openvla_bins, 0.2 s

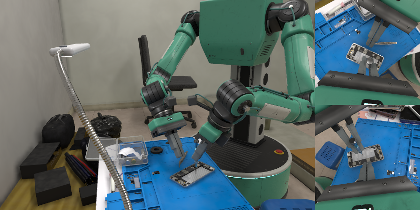R 68 148 744, 38 89 -25, -81 19 -55, 1. L 117 146 706, -37 79 49, 55 -23 80, 9. Camera 410, -3 -96 -28

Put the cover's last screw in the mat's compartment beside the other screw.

138 116 162 124 150 133 7 128 128 128 128 128 128 1
